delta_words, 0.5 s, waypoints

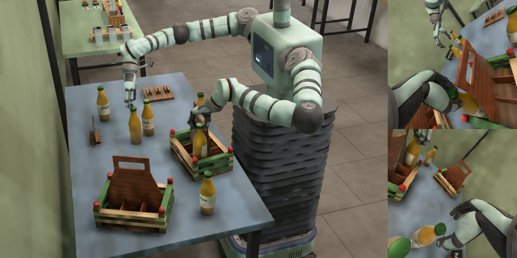R -250 824 1479, 0 100 0, -11 0 -99, 54, tips 12 6 105, 18 72 105, 3 72 105. L 16 821 1278, -1 100 -1, 94 1 -34, 17, tips 12 -24 104, 17 -54 105, 3 -53 105. Base. Camera 1019, 0 54 84, 100 1 0

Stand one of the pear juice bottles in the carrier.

R right 0 open 1t500501500i500499500m500500500 L right 1 down 30 away 1 tipaway 0 close 15t501484495i500512496m500505498
